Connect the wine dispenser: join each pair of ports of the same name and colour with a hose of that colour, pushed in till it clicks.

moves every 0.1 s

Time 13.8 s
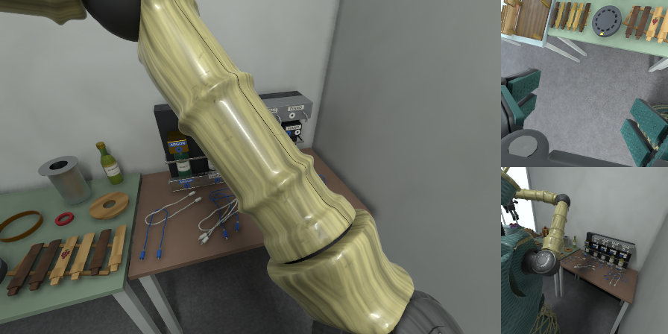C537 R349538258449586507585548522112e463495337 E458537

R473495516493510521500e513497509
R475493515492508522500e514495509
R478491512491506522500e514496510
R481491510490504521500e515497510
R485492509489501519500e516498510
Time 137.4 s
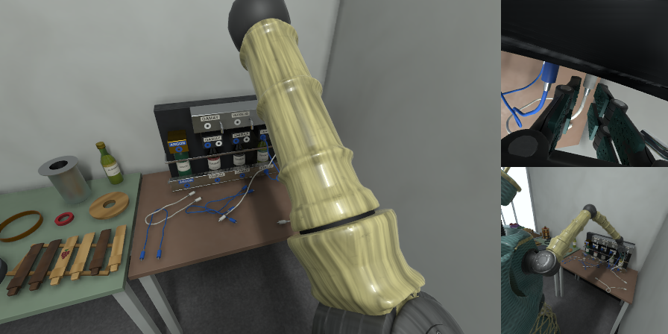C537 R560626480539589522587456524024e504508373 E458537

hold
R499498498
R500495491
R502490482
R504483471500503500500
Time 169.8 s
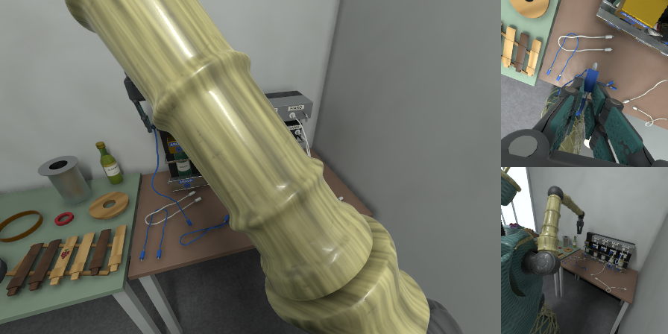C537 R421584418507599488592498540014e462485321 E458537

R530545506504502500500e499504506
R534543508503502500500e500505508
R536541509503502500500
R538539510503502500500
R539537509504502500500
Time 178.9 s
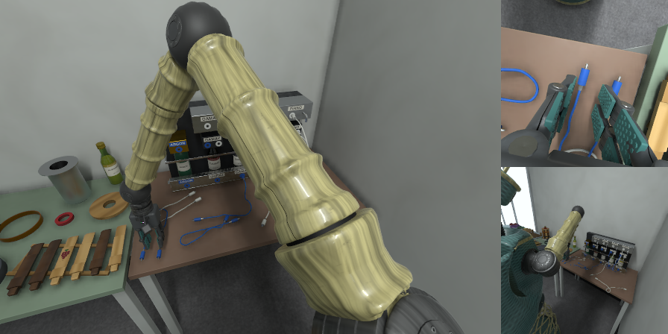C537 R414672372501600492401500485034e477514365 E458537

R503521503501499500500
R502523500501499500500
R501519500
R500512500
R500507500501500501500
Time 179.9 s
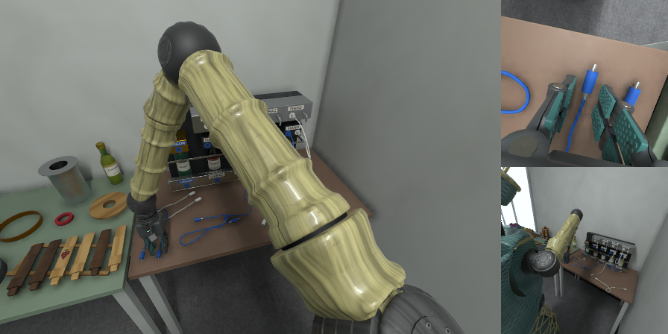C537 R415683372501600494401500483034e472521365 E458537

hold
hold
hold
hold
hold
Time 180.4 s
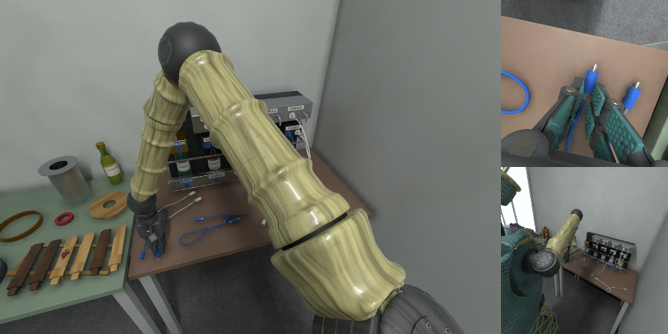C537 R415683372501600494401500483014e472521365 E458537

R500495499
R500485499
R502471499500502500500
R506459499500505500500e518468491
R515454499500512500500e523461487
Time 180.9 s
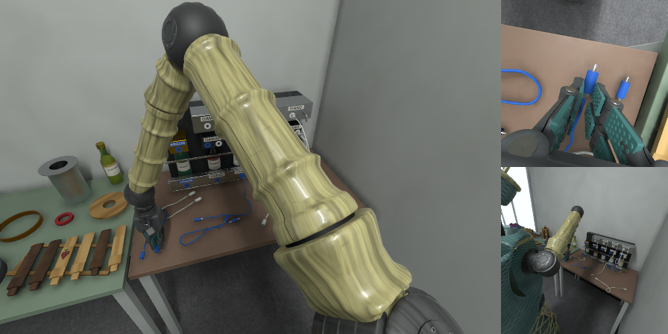C537 R416671372500600494401499487013e477511362 E458537

R526455500499520500500e528458486
R535464507499527500500e530463488
R539476517500532500500
R539487524500535500500
R537493527500536500500
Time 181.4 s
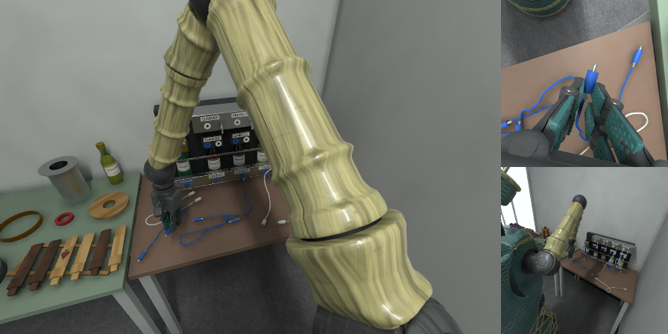C537 R434655378496600495408498538013e491494357 E458537

R535496527501536501500
R534497526502536500500
R532498526502536500500
R530498525501536500500
R529499525501536500500
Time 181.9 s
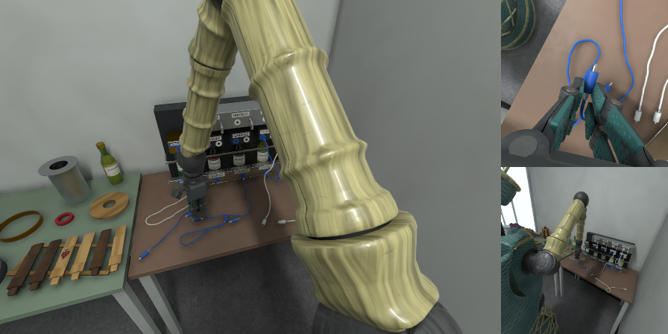C537 R452653392493600500454497588013e497489355 E458537

R528500525502536500500
R525501525502536499500
R522502525501536499500
R519504526501536499500
R516507527502536499500
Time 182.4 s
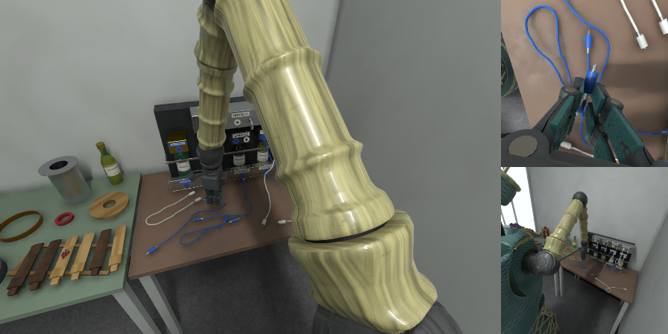C537 R466654406495600506521495598014e493490354 E458537

R512509528502536499500e472514499
R507511529502536499500e469519500
R503515530502535499500e466525502
R498519531501535499500e462532503
R493522533501534499500e462538505
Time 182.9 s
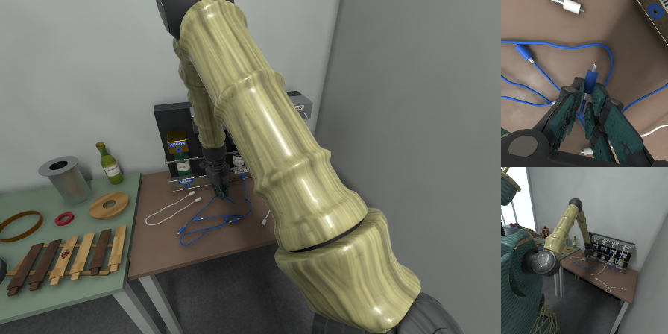C537 R469662423503600508578493562014e477502356 E458537

R490526536501530499500e464544507
R490526539501523500500
R491524539501516500500
R493519535501509500500
R494513528
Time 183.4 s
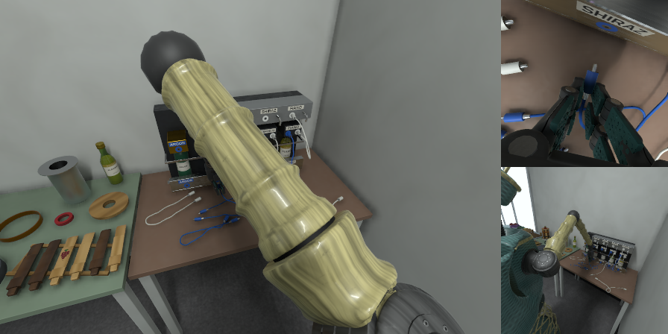C537 R464675443507600506596491527014e464525362 E458537

R496507519
R498503511501500500500
R499501505
hold
hold
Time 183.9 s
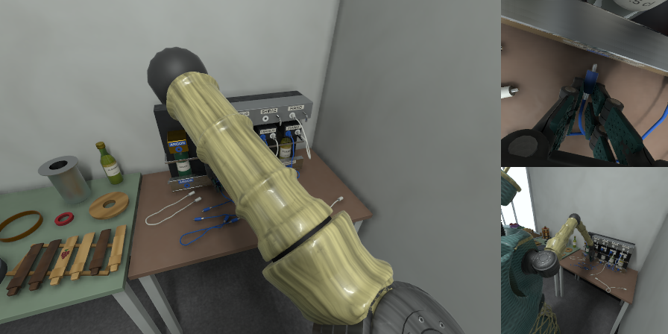C537 R463677449507599507596491527014e464531365 E458537

hold
R498500503
R496500507
R496500508
R497500508
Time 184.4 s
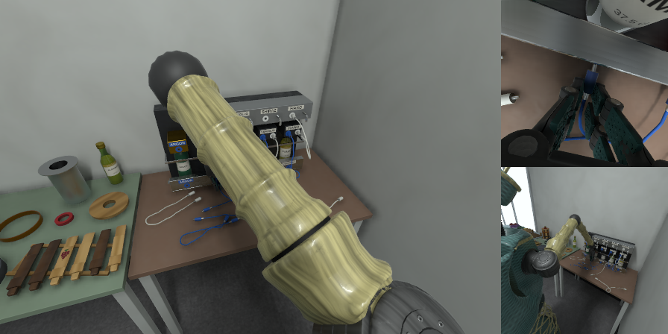C537 R462677452507599507596491527014e464532365 E458537

R498500509501499501500
R497499511502499501500
R495499514503500501500
R495499514
R496499511
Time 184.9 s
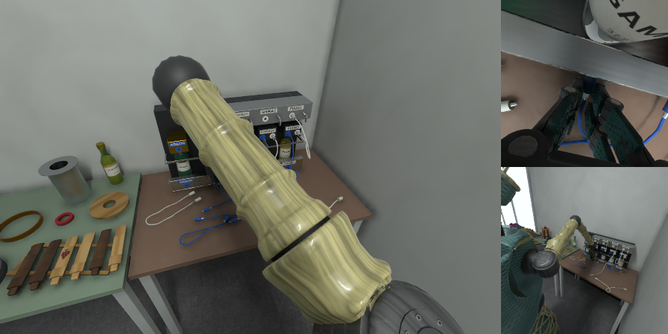C537 R461677456507600507596492527014e465535368 E458537

hold
hold
R499500504503499500500
R501500498502499500500
R501500497
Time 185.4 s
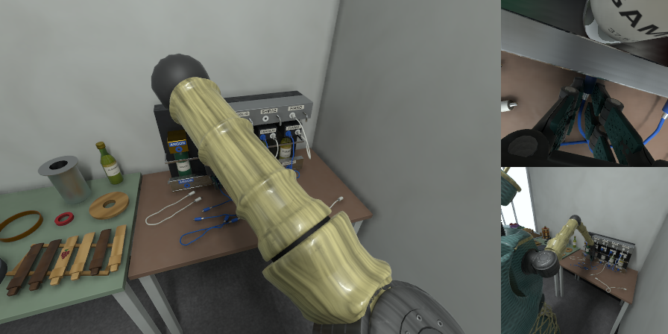C537 R462677455507599508596491527013e465534366 E458537

R501499497500500500500
hold
hold
R500499497499500500510
hold
hold
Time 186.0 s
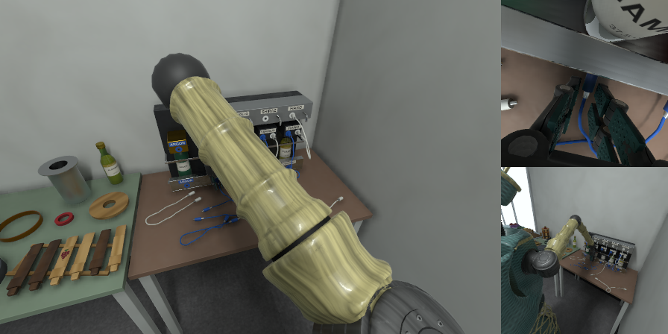C537 R461677454507599508596492527024e465533366 E458537

hold
R501497495
R503492488
R505485478500496500500e500476488
R507479468500488501500e507463486
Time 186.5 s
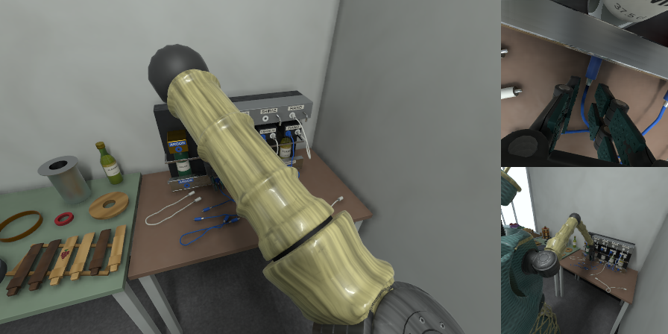C537 R463674449506600508595492529024e465528364 E458537

R508478466500479501510e521457491
R509481469499471502500e534459499
R506486473498465502500e540466504
R500489475498464502500
R493492476498464502500
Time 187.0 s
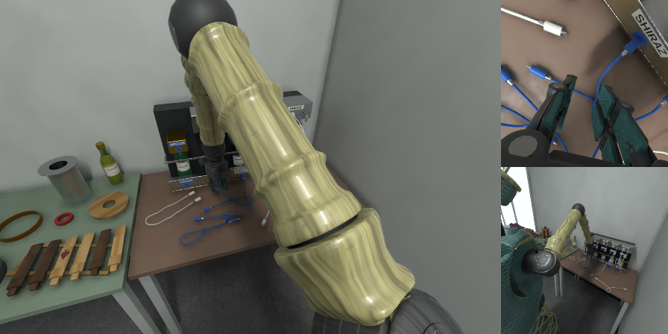C537 R465665432498600508566495575034e482508363 E458537

R487496479498463502500
R482500483497465502500
R479504484497468501500
R480508487498475501500
R485512489499485501500
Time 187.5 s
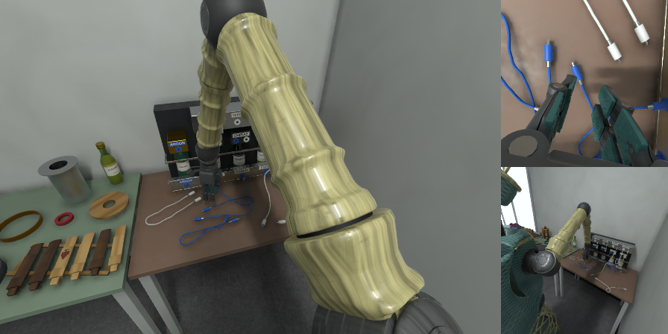C537 R456666423492600502510499599034e493506367 E458537

R492512493499493501500
R496510497
R499505499500500500500
hold
R500500499
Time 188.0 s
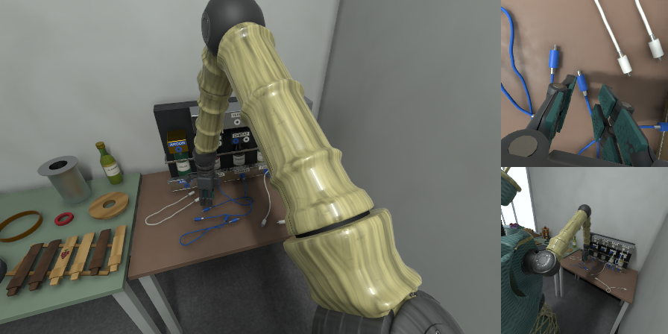C537 R454670421492600500504500600034e492510369 E458537

hold
hold
hold
R503501499500497500492
R505502499500493500500
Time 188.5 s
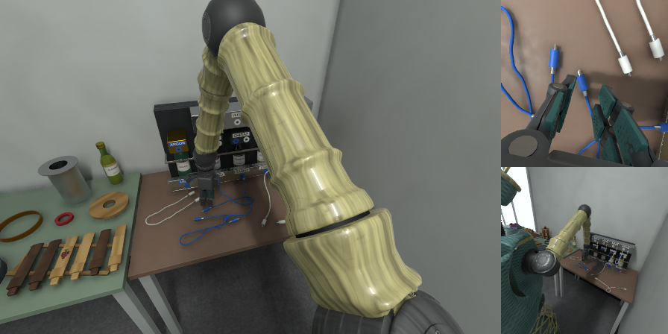C537 R454670421492600500502500600034e493510370 E458537

R506503500500488500500
R505504501500485500500
R504505501500483500500
R504505502500481500500
R503506503500481500500e510508509
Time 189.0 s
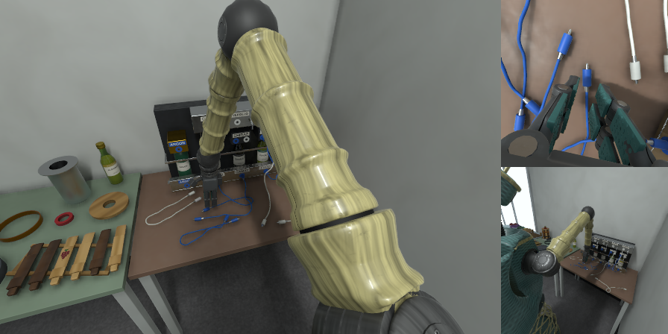C537 R457673422492600498473500596026e500513374 E458537

R502507503500482500500
R500511501500485500500
R501515500500489500500
R501516500500494500500
R499514500
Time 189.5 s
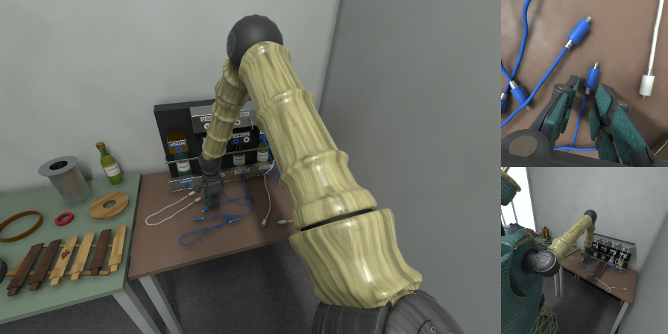C537 R458680423493600496451500587026e502519379 E458537

R499510499
R500505500
hold
hold
R500501500500500500474
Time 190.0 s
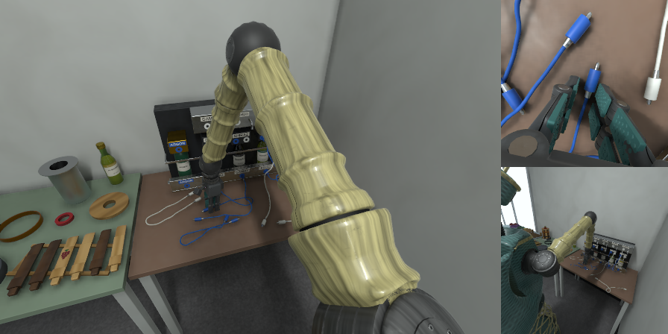C537 R458683423493600496451500587026e501522380 E458537

hold
hold
hold
R500495499
R500485499
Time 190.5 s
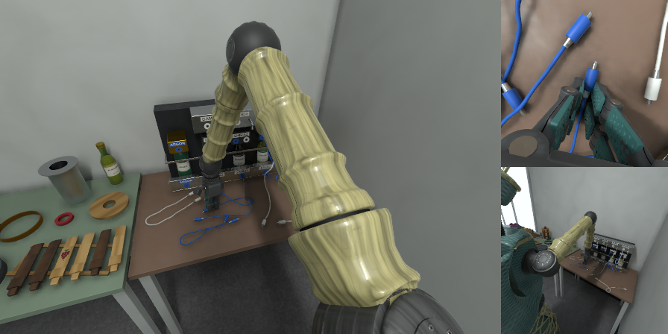C537 R458682423493600496451500587014e502521379 E458537

R503472499500502500500
R508460497500505500500
R515454493500512500500
R525456489500520500500
R531460490500526500500
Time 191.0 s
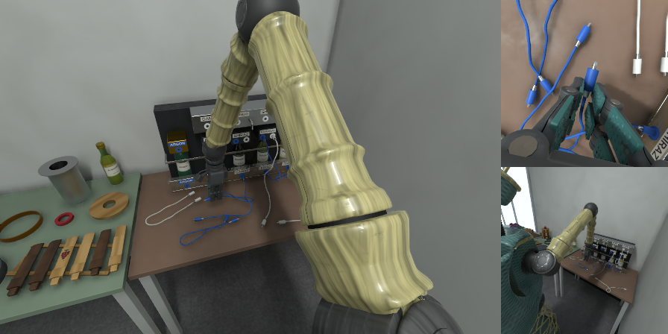C537 R464662420491600498467499594014e509503371 E458537

R534464494499531500500
R534467500499533499500e505469475
R533469505499533499500e501473476
R531471509500533499500e500477478
R531472511500533500500e498481480
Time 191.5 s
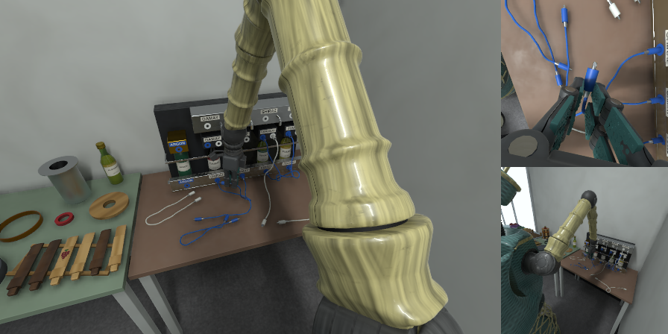C537 R483644421491600502527500596014e514486358 E458537

R530472513500533500500e494483481
R527472515500533500500
R523471516501533499500
R519468517501532499500
R507472523500531499500
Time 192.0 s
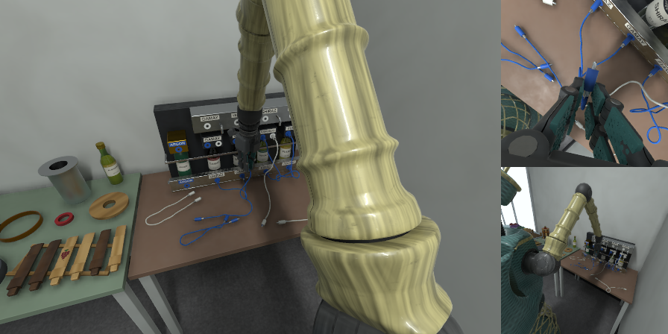C537 R497628429494599508579500562014e508478348 E458537

R492483533500529500500
R483495542500524499500
R482503544500516499500
R486505538501509500500
R491503528
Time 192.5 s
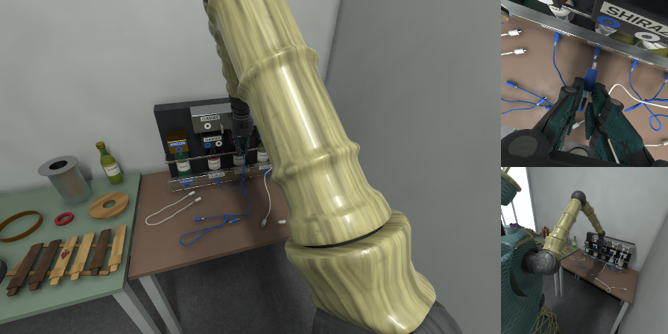C537 R491625449498600508596500527014e492489352 E458537

R495502519
R496501511
R498501506
hold
R500499499
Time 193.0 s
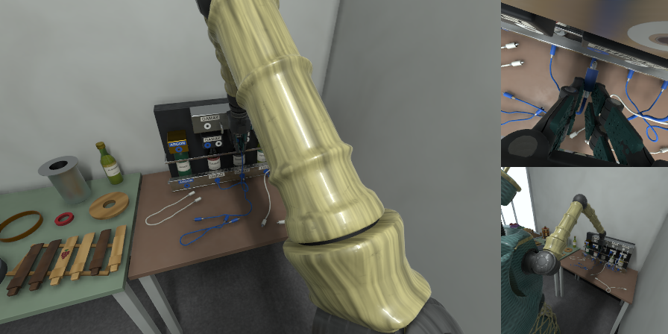C537 R489626456498600509596500527014e492493356 E458537

Re497500498
hold
hold
R498500504
R496500507
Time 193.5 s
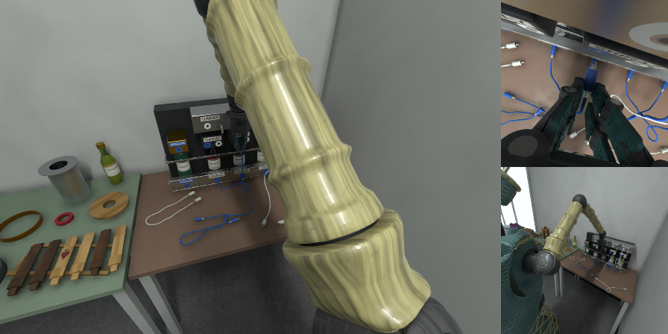C537 R488626456497600509596500527014e491494356 E458537

R496500508
R497500507
R498499507501501501500
R498498508
R498498507502500500500
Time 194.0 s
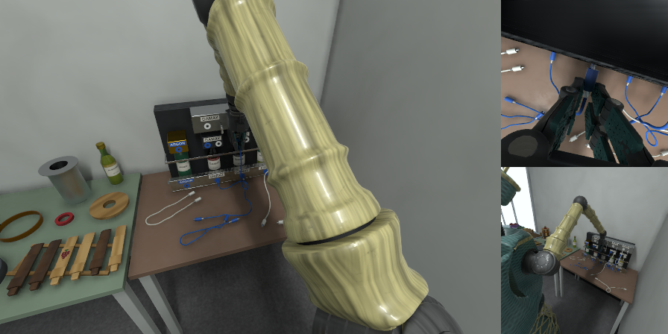C537 R487626460497600509596500526014e490496359 E458537

hold
R498499505
hold
hold
R498499506
R498499508
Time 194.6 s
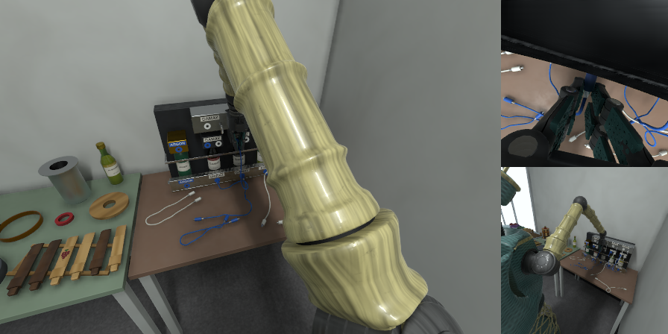C537 R487626460498600509596500527014e490497359 E458537

R497499512
R496499514503500501500
R497499511
R497499511
hold
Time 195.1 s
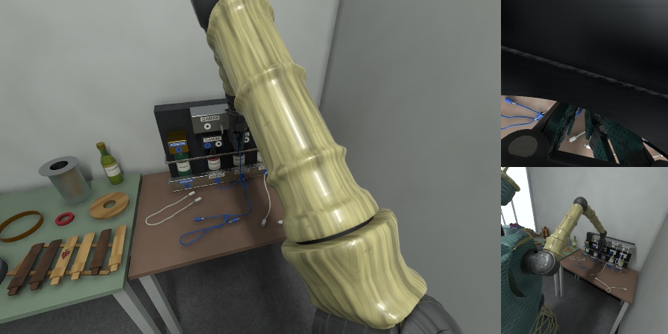C537 R486626462497600508596500527014e490498361 E458537

hold
R499500504503500501500
R501500498502500500500
R501500497
hold
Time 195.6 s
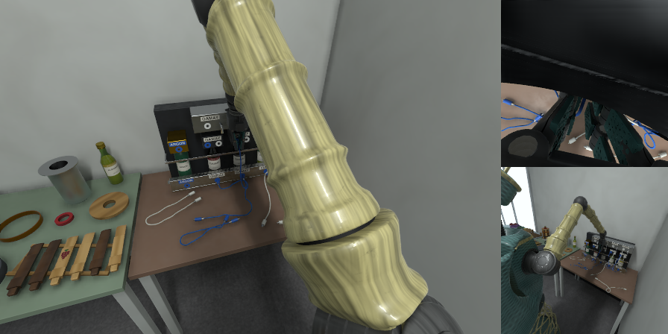C537 R487626461498599510596500527014e490496358 E458537

hold
R500499497499500500510
hold
hold
hold
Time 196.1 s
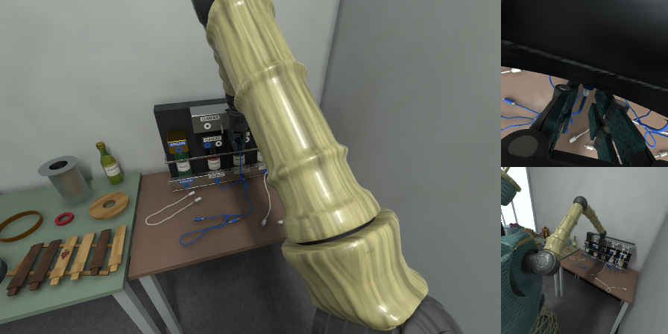C537 R487626460497600510596500527024e490496359 E458537

R501498495
R502493486
R498490474500498500500
R490491461500496500500
R482495456500491500510e494478474
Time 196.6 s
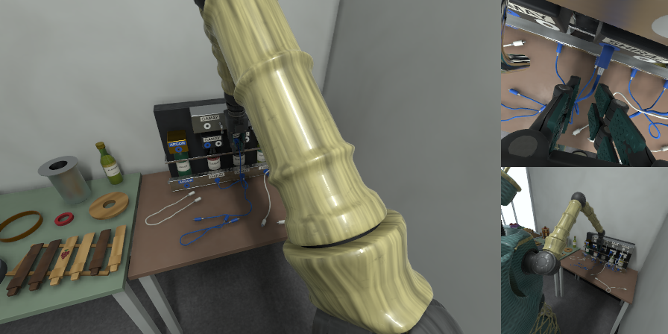C537 R485623450497599510596500530024e490489351 E458537

R476501457500484500500
R472506461499478500500
R471509464499473499500
R470510466499471499500
R469512466499471500500
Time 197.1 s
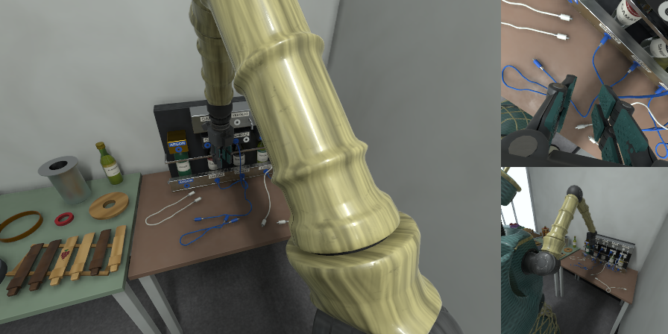C537 R470626429494600508575499567034e491481343 E458537

R470515469499471500500
R471520471499471500500
R472527474499471500500
R474533478499471500500e498517518
R478540482499471500500e496523523
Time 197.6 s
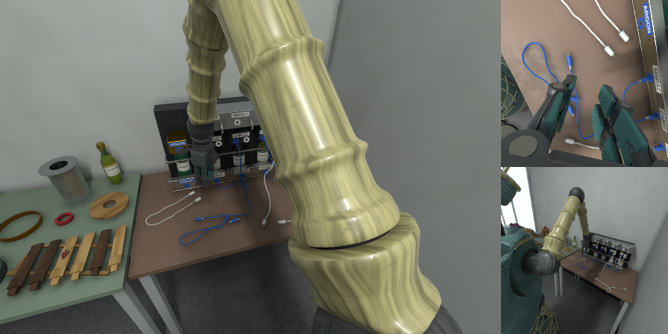C537 R455639414492600503528500596034e492485349 E458537

R482545488499472500500
R487548492500476500500
R491547496500482501500
R495541497500489501500
R498532498500495500500
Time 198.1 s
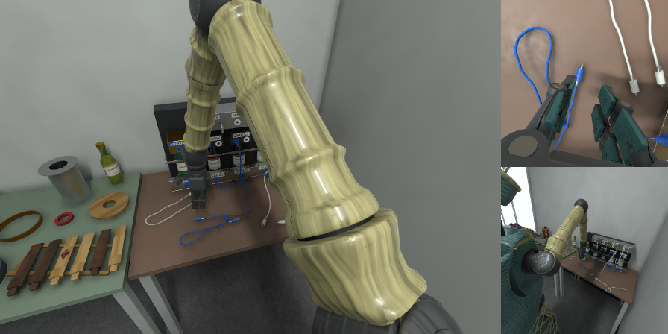C537 R448664410492600499489500599034e489502363 E458537

R499521499500498500500
R500512500
R501506500
hold
hold
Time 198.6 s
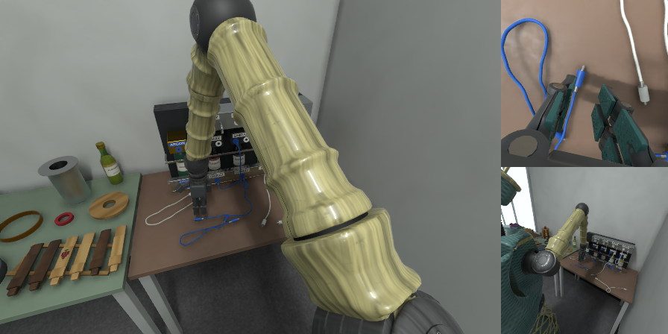C537 R448670410492600498487501599034e488507366 E458537

hold
R503503496501501500500
R507509493500502500500
R507518492500503500500
R506523494500503500500
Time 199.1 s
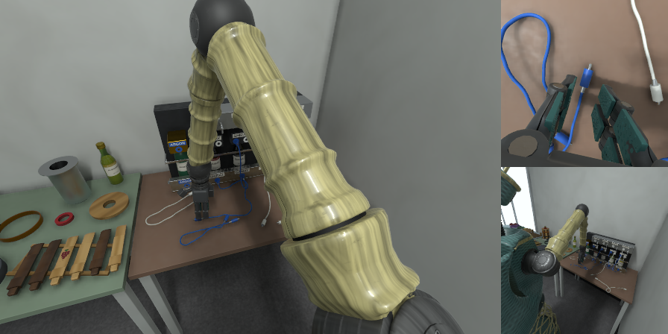C537 R450676407492600499490500600034e487509367 E458537

R503522496
R501516499
R500510499
R500505499
R499502500
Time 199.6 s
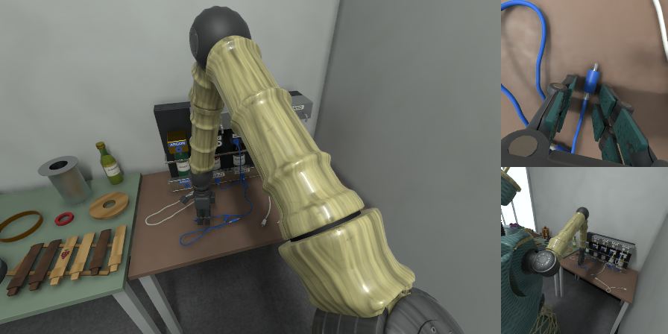C537 R451683407492600499491500600034e486515370 E458537

hold
hold
hold
R500501500501500501490
R500501500500500501490
R500501500500500500471
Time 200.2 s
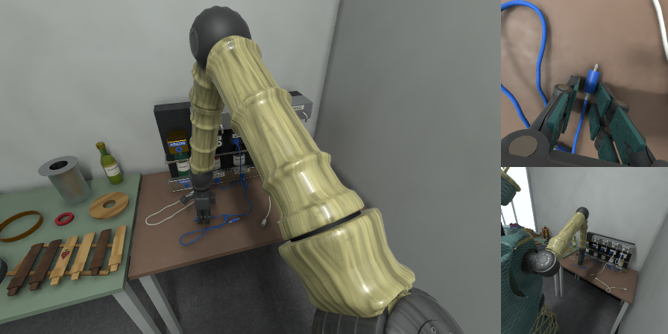C537 R451683407492600499491500600024e486515370 E458537

hold
hold
hold
R500499500
R500490500
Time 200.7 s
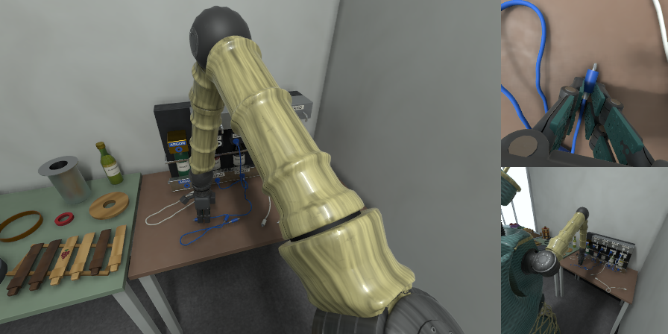C537 R451683407492600499491500600013e486515370 E458537

R500479500500501500500
R502465500500504500500
R505457499500509500500
R509454500500518500500e505463474
R513455502500526500500e501464471
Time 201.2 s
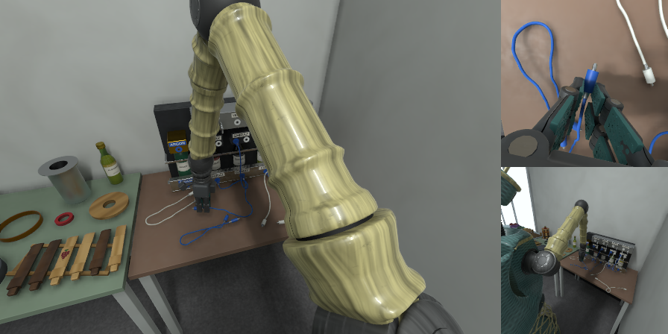C537 R453664407491600501507500600013e489500361 E458537

R515458505500530500500e500467471
R516460509500532501500e498472472
R516462513500532501500e495476472
R514463515500531500500e491480472
R513464516500531499500
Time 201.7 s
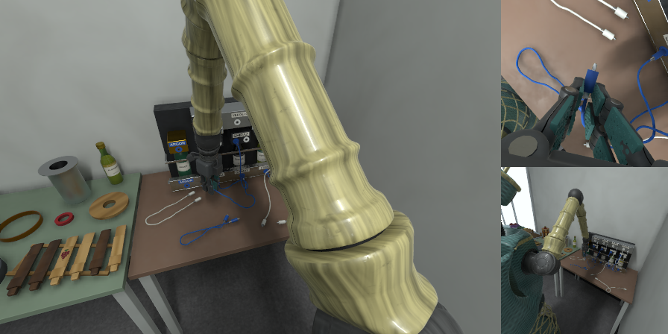C537 R462642412491599506561500579013e488485346 E458537

R512465518501532500500
R508463519501532500500
R503464522501530500500
R494476531501523500500
R486491541500516499500
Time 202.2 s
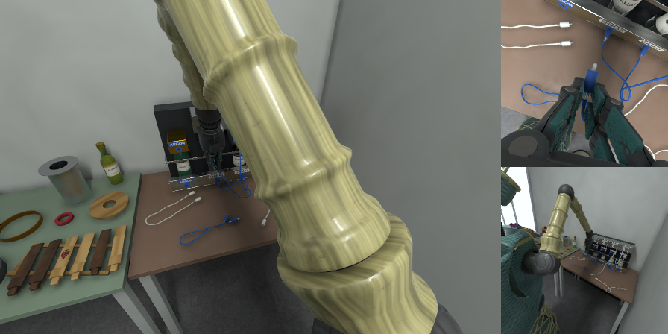C537 R465624425496599511594500535013e478482335 E458537

R485502546500509499500
R486505543
R490503533e495520520
R493502524e496516515
R495502515e499510509
